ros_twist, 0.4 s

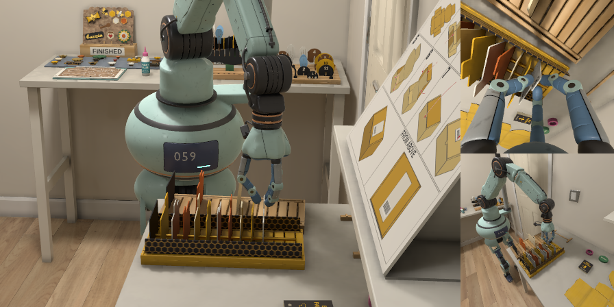R 559 98 106, 3 -1 -100, 21 98 0, 13, tips 0 -15 146, 12 7 146, -12 8 146. Base. Camera 1928 -191 689, -93 15 -33, 15 99 1

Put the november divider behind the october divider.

twist: {linear: {x: -0.103, y: -0.066, z: 0.055}, angular: {x: -0.04, y: 0.03, z: -0.02}}
gripper: {position: 0.014}
thumb: {thumb_x: 0.000, thumb_y: 0.000, thumb_z: 0.000}
index: {index_x: 0.000, index_y: 0.000, index_z: 0.000}
middle: {middle_x: 0.000, middle_y: 0.000, middle_z: 0.000}
cmd_vel: {linear: {x: 0.000, y: 0.000}, angular: {z: 0.000}}
